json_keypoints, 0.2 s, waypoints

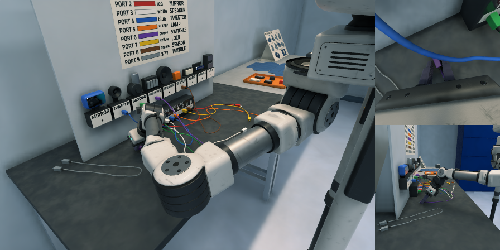R 783 110 18, 56 -10 -82, -18 -98 0, 23. Base. Camera 159 556 497, 56 -68 -47, -78 -62 -4
{"arm": {"points": [715.5, 122.4, 116.2, 786.8, 131.2, 17.7, 779.0, 89.2, 17.6]}, "base": [0.0, 0.0, 0.000]}

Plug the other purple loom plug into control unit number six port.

{"arm": {"points": [715.2, 122.9, 116.3, 784.4, 120.5, 17.8, 780.7, 100.8, 17.7]}}
